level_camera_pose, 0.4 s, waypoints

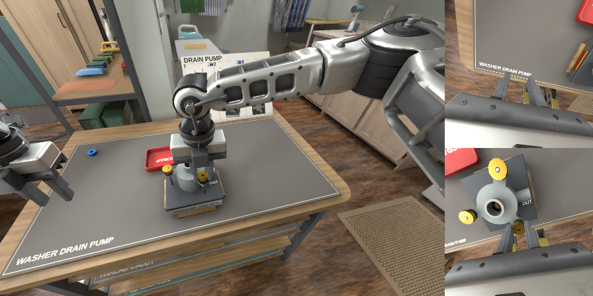R -50 337 273, 0 100 0, 99 0 16, 23. L -345 309 194, 0 100 0, 97 0 25, 36. Base. Camera 467, 0 67 74, 100 0 0
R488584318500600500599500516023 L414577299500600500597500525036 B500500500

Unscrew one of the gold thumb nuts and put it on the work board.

R488584318500600500580500560000
